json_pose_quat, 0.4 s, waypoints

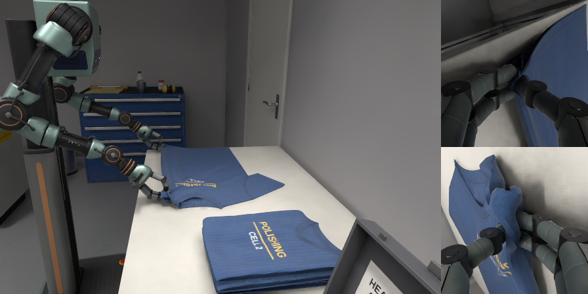R 341 -301 33, 75 -8 -66, -64 19 -75, 0, tips 0 -11 146, 12 7 146, -12 7 146. L 379 277 34, 75 -8 -66, 59 -39 71, 0, tips 0 8 146, 12 -6 146, -12 -5 146. Base. Camera 252 -1380 559, 25 92 -31, 97 -26 2
{"right": {"position": [0.341, -0.301, 0.033], "rotation": [0.295, -0.566, 0.713, -0.290], "gripper": 0.000, "thumb": [0.000, -0.011, 0.146], "index": [0.012, 0.007, 0.146], "middle": [-0.012, 0.007, 0.146]}, "left": {"position": [0.379, 0.277, 0.034], "rotation": [0.258, 0.769, 0.489, 0.321], "gripper": 0.000, "thumb": [0.000, 0.008, 0.146], "index": [0.012, -0.006, 0.146], "middle": [-0.012, -0.005, 0.146]}, "base": [0.000, 0.000, 0.000]}

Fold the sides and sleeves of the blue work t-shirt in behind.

{"right": {"position": [0.341, -0.301, 0.035], "gripper": 0.036, "thumb": [0.000, -0.029, 0.145], "index": [0.012, 0.028, 0.146], "middle": [-0.012, 0.028, 0.147]}, "left": {"position": [0.379, 0.277, 0.036], "gripper": 0.035, "thumb": [0.000, 0.029, 0.145], "index": [0.012, -0.028, 0.146], "middle": [-0.012, -0.028, 0.147]}}
